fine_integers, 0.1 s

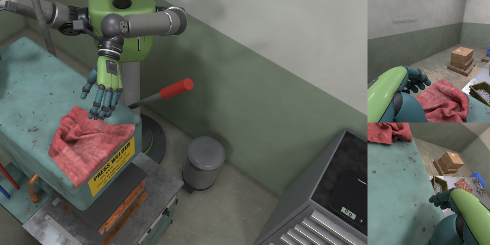R 509 -393 1446, 0 0 -100, 100 0 0, 96, tips 15 -12 123, 21 106 124, 4 106 125, -13 107 122, -28 104 102. L 691 -117 1501, 36 -54 -76, -93 -31 -21, 72, tips 15 -3 124, 21 -90 126, 4 -90 125, -13 -91 122, -27 -89 109. Camera 1243 -21 2259, -52 17 -84, 15 98 10
50863,-39268,144577,22224,22200,9,9600,1492,-1201,12307,2112,10563,12425,394,10631,12533,-1256,10666,12164,-2813,10435,10223,69056,-11692,150130,21813,-16952,9581,7245,1482,-294,12433,2121,-9033,12563,403,-9045,12519,-1279,-9094,12175,-2711,-8925,10910

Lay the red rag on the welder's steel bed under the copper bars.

50866,-39284,144570,22226,22202,11,9600,1492,-1200,12307,2112,10562,12425,393,10631,12533,-1256,10666,12164,-2814,10435,10224,69897,-12189,149029,21813,-16963,9582,7180,1481,-354,12436,2122,-9004,12565,393,-9037,12540,-1308,-9089,12117,-2779,-9208,10827
